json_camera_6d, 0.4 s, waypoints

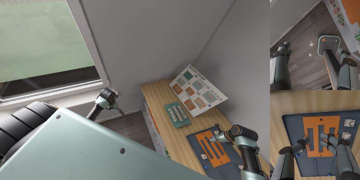R 564 363 660, 0 58 81, 97 -21 15, 29, tips 0 -23 146, 12 23 147, -12 22 147. L -162 167 729, 0 58 81, 92 32 -23, 126, tips 0 75 145, 12 -74 147, -12 -74 147. Base. Camera 844, 0 -58 -81
{"right": {"position": [0.564, 0.363, 0.660], "rotation": [-0.256, -0.787, 0.562, 0.967, -0.208, 0.149], "gripper": 0.029, "thumb": [0.000, -0.023, 0.146], "index": [0.012, 0.023, 0.147], "middle": [-0.012, 0.022, 0.147]}, "left": {"position": [-0.162, 0.167, 0.729], "rotation": [0.390, -0.747, 0.538, 0.921, 0.316, -0.229], "gripper": 0.126, "thumb": [0.000, 0.075, 0.145], "index": [0.012, -0.074, 0.147], "middle": [-0.012, -0.074, 0.147]}, "base": [0.000, 0.000, 0.000]}

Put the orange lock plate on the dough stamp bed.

{"right": {"position": [0.600, 0.403, 0.645], "rotation": [-0.247, -0.789, 0.562, 0.969, -0.200, 0.145], "gripper": 0.029, "thumb": [0.000, -0.023, 0.145], "index": [0.012, 0.023, 0.147], "middle": [-0.012, 0.022, 0.146]}, "left": {"position": [-0.162, 0.168, 0.729], "rotation": [0.390, -0.747, 0.539, 0.921, 0.316, -0.230], "gripper": 0.126, "thumb": [0.000, 0.075, 0.145], "index": [0.012, -0.074, 0.147], "middle": [-0.012, -0.074, 0.147]}, "base": [0.000, 0.000, 0.000]}
